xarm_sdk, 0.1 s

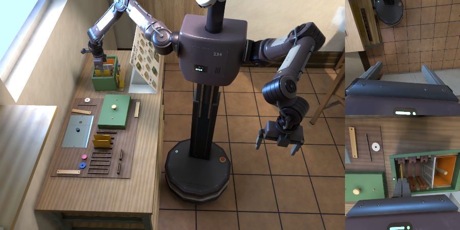R -101 -680 1030, 1 -1 -100, -97 -24 0, 1. L 545 284 1405, 0 0 -100, 0 100 0, 110. Base. Camera 1158 49 2266, -62 -13 -77, -21 98 -1
right.set_servo_cartesian([-101.3, -679.8, 1029.9, -179.8, -0.8, -75.9])
right.set_gripper_position(6)
left.set_servo_cartesian([544.8, 284.3, 1404.7, 179.9, -0.1, 180.0])
left.set_gripper_position(850)
base.move(0.0, 0.0, 0.0)

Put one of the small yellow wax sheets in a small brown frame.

right.set_servo_cartesian([-101.7, -680.6, 1004.5, -179.8, -0.6, -75.8])
right.set_gripper_position(3)
left.set_servo_cartesian([544.6, 284.7, 1404.6, 179.9, -0.1, 180.0])
base.move(0.1, 0.0, 0.0)
